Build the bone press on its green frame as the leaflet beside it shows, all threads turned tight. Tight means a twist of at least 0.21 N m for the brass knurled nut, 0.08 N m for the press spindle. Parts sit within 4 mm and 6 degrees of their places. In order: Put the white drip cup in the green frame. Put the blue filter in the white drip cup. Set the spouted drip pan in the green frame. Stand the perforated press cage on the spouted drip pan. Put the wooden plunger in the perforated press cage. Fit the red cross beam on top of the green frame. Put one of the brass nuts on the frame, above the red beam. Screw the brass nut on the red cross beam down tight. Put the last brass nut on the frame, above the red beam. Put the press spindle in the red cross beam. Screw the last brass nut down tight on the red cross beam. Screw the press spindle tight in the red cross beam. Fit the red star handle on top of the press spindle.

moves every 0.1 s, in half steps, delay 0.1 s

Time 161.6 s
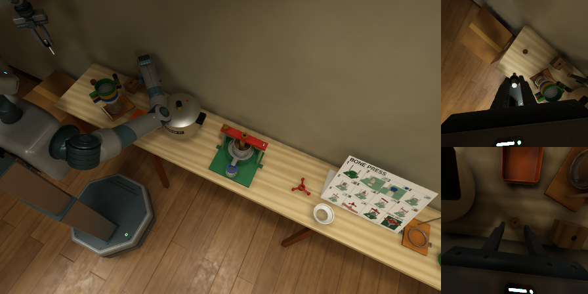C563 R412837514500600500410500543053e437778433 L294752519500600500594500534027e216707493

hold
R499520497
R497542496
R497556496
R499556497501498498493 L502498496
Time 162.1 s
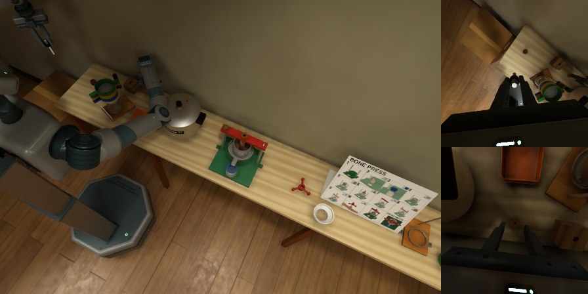C563 R412841514500600500410500543053e436780433 L293752519500600500594500534027e216707493

R499548497
R499542497
R499526497
hold
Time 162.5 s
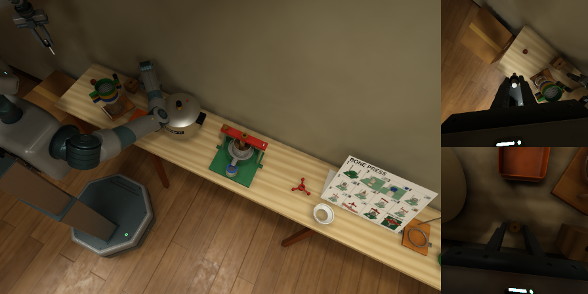C563 R411850514501600500409501542046e434783432 L294752519500600500594500534027e216707493

hold
R502500496500502500460
R502498496500502500460
R501498498500500500465
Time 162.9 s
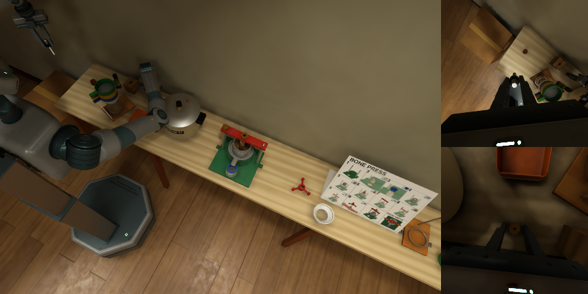C563 R411851514501600500410501543028e434783432 L294752519500600500594500534027e216707493

hold
hold
hold
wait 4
R502472496
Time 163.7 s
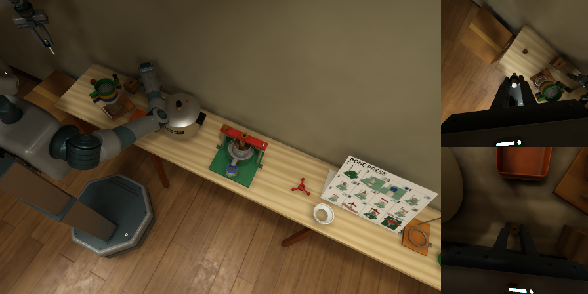C563 R411851514501600500409501542027e433783432 L294752519500600500594500534027e216707493

R502446496
R502428496e519472511
R499428497
R500448496
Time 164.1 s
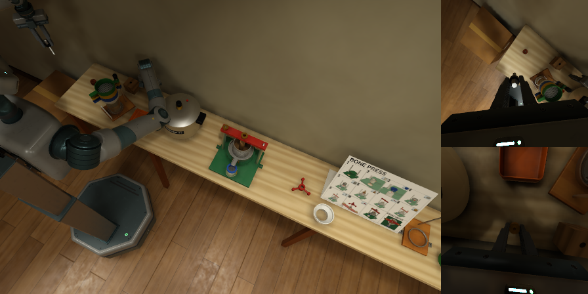C563 R411842514501600500409501542027e436780433 L294752519500600500594500534027e216707493

hold
hold
R501496498
hold
hold
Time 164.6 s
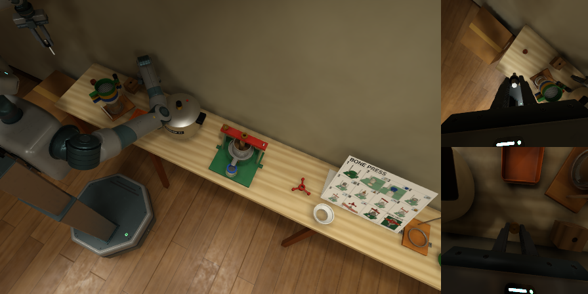C563 R411838514501600500409501543027e437779433 L294752519500600500594500534027e216708493

R496472489502490501500
R491444478502480501500
R486412464500464500500
R480392455500452500500e550444502
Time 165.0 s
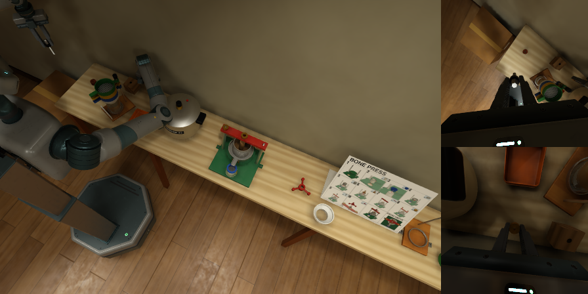C563 R410832512501600501406500534027e440777432 L294752519500600500594500534027e216707493

R477378447498444499500e566408510
R476372444497438501500e577380511
R475370441497438501500e574362512
R476370439497438501500e569348509
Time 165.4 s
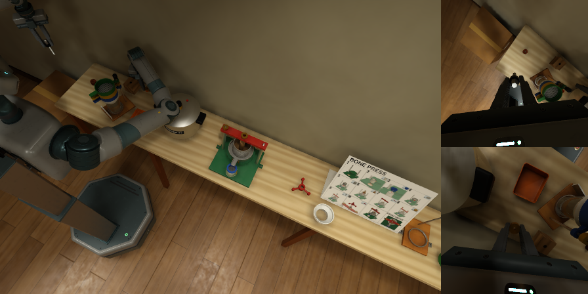C563 R406812504501600501400501501027e452761433 L294752519500600500594500534027e216707493

R474372439497438501500e556348507
R475376441496440503500e542358505
R479390447496448503500e531378500
R483410458497460501500e518410500
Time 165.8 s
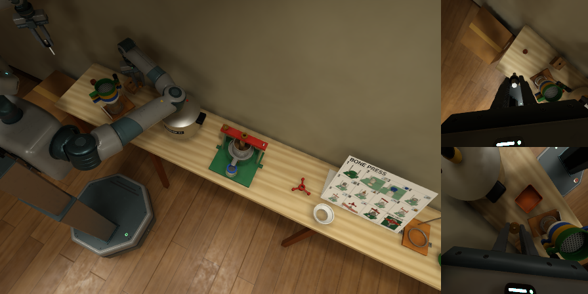C563 R402792495501600501405501468027e460738434 L294752519500600500594500534027e216708493

R489442472497474501500e509444500
Re501474503
R499488493
hold
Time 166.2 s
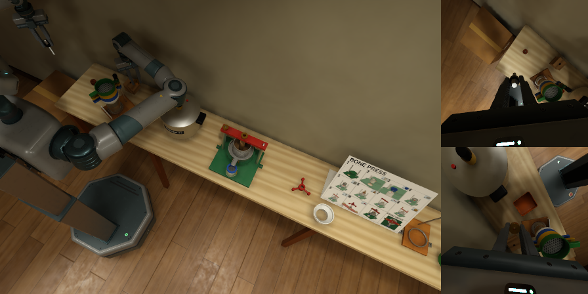C563 R401785492500600500409500458027e461730434 L294752519500600500594500534027e216708493

hold
hold
B500499500
B499495500
B497489500
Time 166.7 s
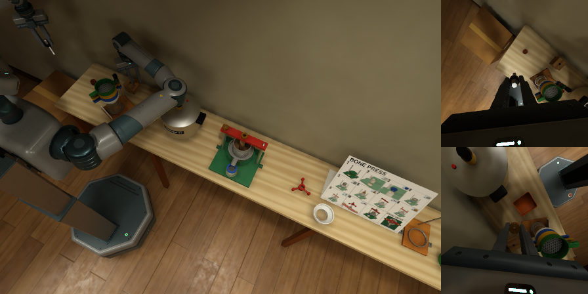C563 R401785492500600500409500457027e462730433 L294752519500600500594500534027e217708492

B496482500
R505498494502500501500 B495475499
R505498494 B494469499
B492464499
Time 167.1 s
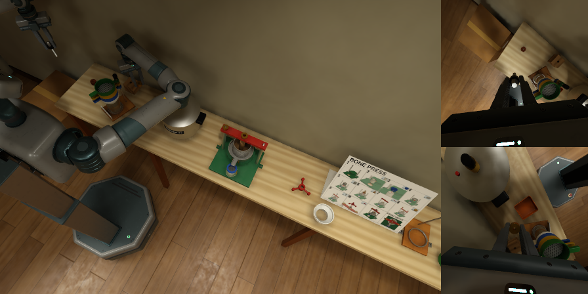C563 R408785486500600500409500458027e471730427 L301752514500600500594500534027e226708487

B491458499
B490453499
B489449500
B489445499
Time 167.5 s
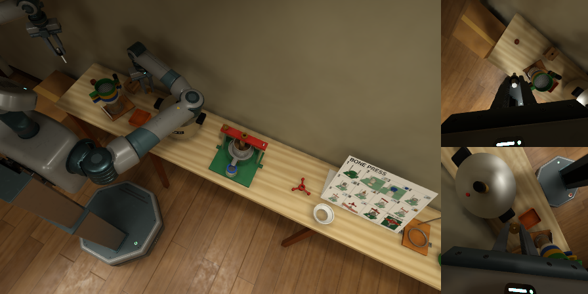C563 R424785474500600500409500458027e487730414 L317752502500600500594500534027e242708474

B488441499
B487438499
B486435498
B486432498
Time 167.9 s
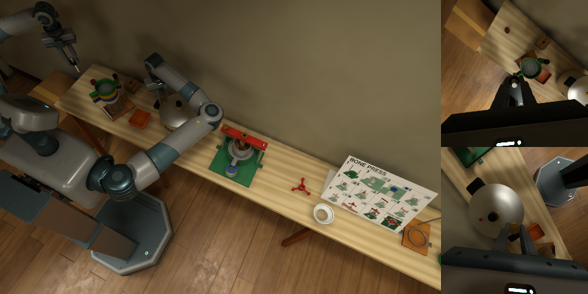C563 R446785458500600500409500458027e509730397 L339752486500600500594500533027e264708458

B485430499
B485429499
B485429498
B485429498
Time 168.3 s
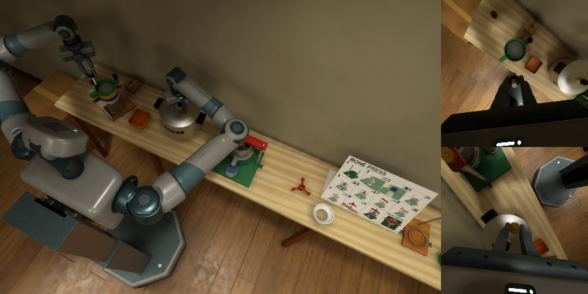C563 R471785438500600500409500459027e534730377 L364752467500600500594500533027e290708439

B485429499
B485430499
B485432498
B486434498
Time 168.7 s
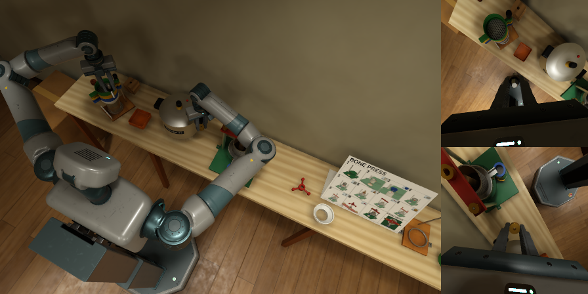C563 R496785419500600500409500459027e559730357 L390752448500600500595500533027e315708421

B487436499
B487439499
B488443499
B489447499
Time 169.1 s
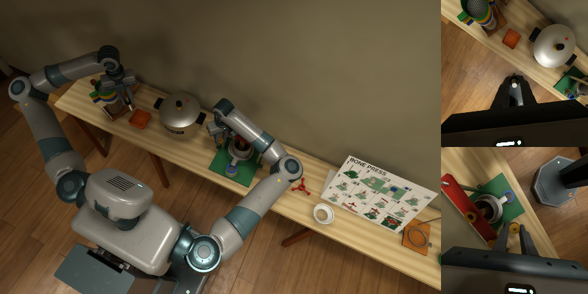C563 R519785401500600500409500459027e581730340 L413752431500600500595500532027e337708404

B490451499
B491456499
B492461499
B493467499
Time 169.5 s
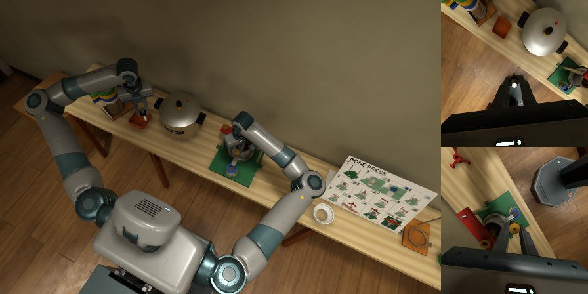C563 R536785388500600500409500460027e597730327 L430752418500600500595500532027e353708392

B494473499
B495479500
L496498498 B497485500
B498491500
